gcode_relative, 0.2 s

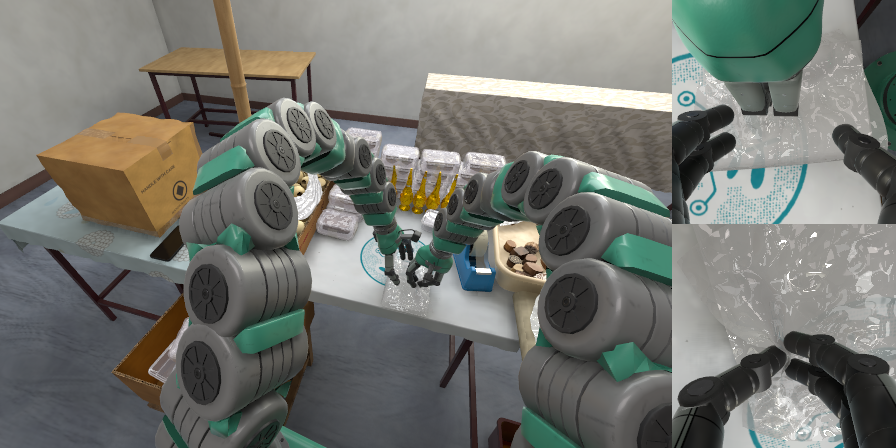R 625 26 22, 0 20 -98, 2 98 20, 0, tips 0 -7 145, 12 8 147, -12 8 147. L 616 80 71, 3 -39 -92, -100 6 -6, 73, tips 0 46 146, 12 -45 147, -12 -45 147. Camera 27 32 748, 68 28 -67, 38 -92 0

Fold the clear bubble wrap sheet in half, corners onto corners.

T1 G91 G1 X0.5 Y1.1 Z3.0 A0.3 B0.4 C-0.5 S0.0
T2 G91 G1 X0.3 Y-0.4 Z-0.9 A0.0 B0.0 C0.5 S73.9
